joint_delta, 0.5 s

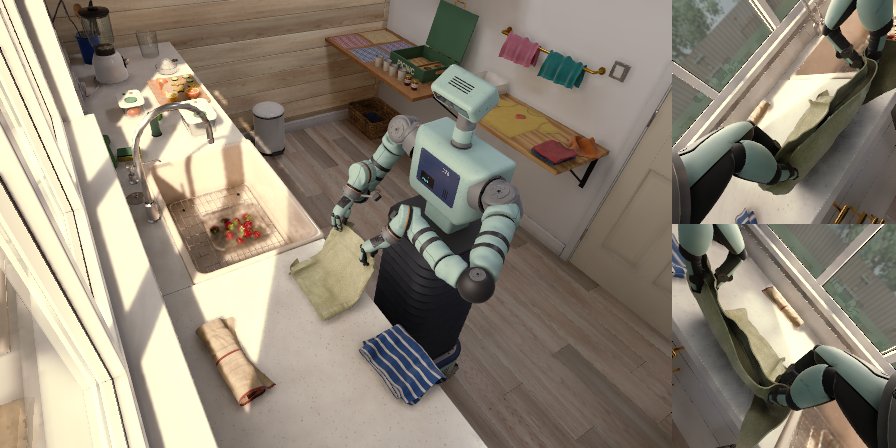R joints 25 14 -24 137 70 -148 91, 378 -98 1042, 3 5 -100, 98 19 3, 0, tips 14 32 105, 19 41 105, 7 42 107. L joints 70 52 -72 136 72 -102 119, 382 75 1042, 3 -4 -100, -97 22 -3, 0, tips 11 -33 105, 17 -42 106, 5 -41 106. Torso joints 337. Base. Camera 1006 820 2063, -41 -62 -67, -86 51 6

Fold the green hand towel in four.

R714689433458925421861500t502525489i497486493m497491495 L585524541454730523447500t503477489i499516493m500507496 T501 B500500500
